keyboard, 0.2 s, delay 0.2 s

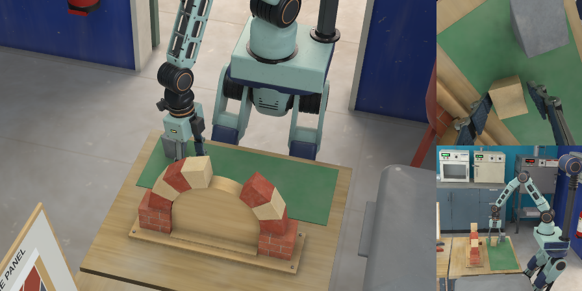R -47 1335 1370, 15 99 -8, 51 0 86, 68. Base. Camera 1372, 1 68 74, 100 -1 0

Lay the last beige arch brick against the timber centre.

> x54
